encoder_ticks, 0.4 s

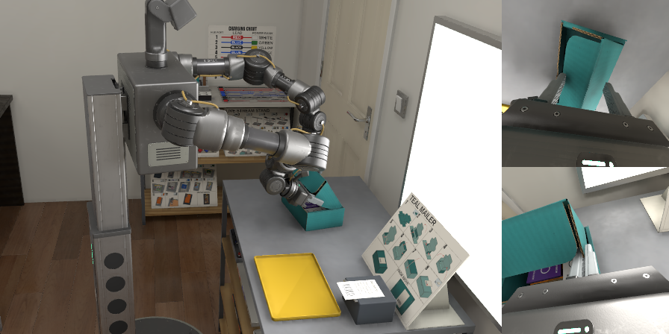R joints 76 10 -119 99 -58 -79 -1, 593 -97 908, 87 -2 -48, -5 -100 -3, 2. L joints 94 -5 -116 60 -67 14 68, 613 30 962, 6 0 -100, 100 1 6, 70. Torso joints 820. Base. Camera -245 -1581 1821, 33 84 -43, 94 -34 5
2915,2160,694,3173,1383,1148,2042,2,3117,1995,723,2727,1286,2204,2819,70,820,0,0,2048

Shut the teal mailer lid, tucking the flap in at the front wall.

2950,2152,638,3195,1420,1172,2040,14,3118,2022,733,2820,1317,2078,2878,40,820,0,0,2048
